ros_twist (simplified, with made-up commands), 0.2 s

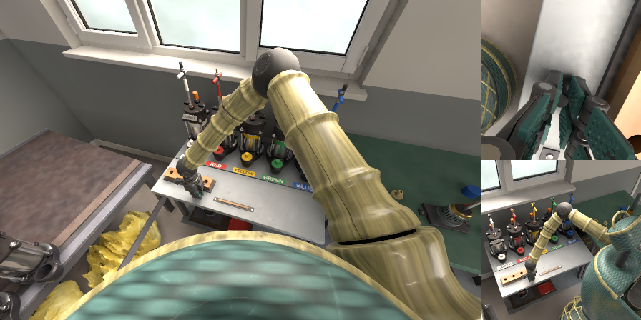R 552 235 27, 0 0 -100, 97 -26 0, 10. Base. Camera 127 2 822, 64 2 -77, 3 -100 0

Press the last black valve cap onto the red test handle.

twist: {linear: {x: 0.001, y: 0.000, z: -0.002}, angular: {x: 0.00, y: 0.00, z: 0.00}}
gripper: {position: 0.007}
cmd_vel: {linear: {x: 0.000, y: 0.000}, angular: {z: 0.00}}
